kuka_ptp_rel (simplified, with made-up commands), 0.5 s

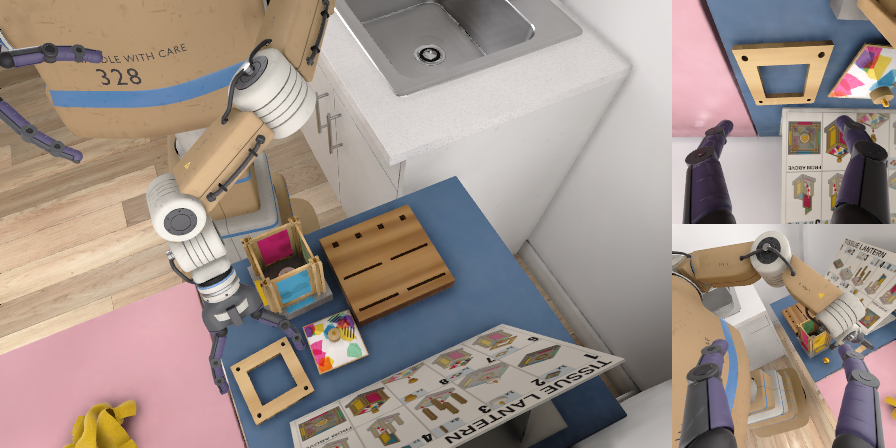R joints 100 46 -42 133 -65 28 -134, 273 -70 428, 8 82 -56, 94 -25 -23, 126, tips 0 -74 146, 0 74 147. L joints 94 -15 -121 57 -66 -18 93, 558 69 84, 58 18 -79, -29 96 0, 122, tips 0 70 146, 0 -69 147. Torso joints 518. Base. Camera 800 174 872, -51 8 -85, 22 98 -4

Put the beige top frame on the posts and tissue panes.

R: PTP_REL {A1 -0.33, A2 0.14, A3 -0.03, A4 0.26, A5 0.12, A6 -0.19, A7 -0.09}
L: PTP_REL {A1 -7.69, A2 -0.56, A3 3.13, A4 -7.78, A5 2.07, A6 -5.98, A7 -7.13}
L: GRIP(122.6)
SET_torso({t1 1.8})
